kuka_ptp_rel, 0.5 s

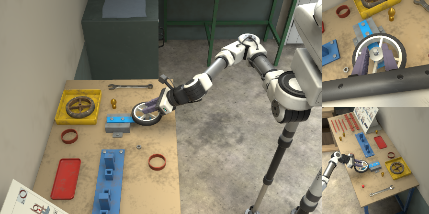R joints 84 91 -90 136 -141 72 77, 735 -137 108, 78 -22 -59, -26 -96 0, 28. Torso joints 604. Base. Camera 698 799 1013, -1 -72 -69, -100 2 0

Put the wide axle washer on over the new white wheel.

PTP_REL {A1 -0.02, A2 -0.49, A3 -0.71, A4 0.02, A5 -1.08, A6 -0.08, A7 0.18}
GRIP(44.9)
